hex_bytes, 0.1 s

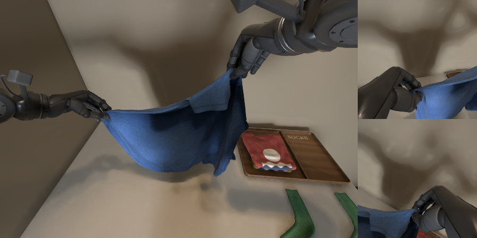R 125 153 327, -17 94 30, 4 -30 95, 0, tips 16 45 122, 22 59 126, 4 57 124, -12 52 122, -27 54 109. L -215 295 345, 69 72 1, -8 9 -99, 0, tips 18 -47 121, 23 -59 126, 4 -54 124, -12 -51 122, -28 -53 109. Base. Head 6 41. Camera 1491, 0 66 75, 100 0 0

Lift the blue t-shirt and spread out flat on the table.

7EA7F5819800800800FFF8008008008008008008008008008008008008008008008227F47AF8217A6824FFF800800800800800800800800800800800800800800800800800800800800
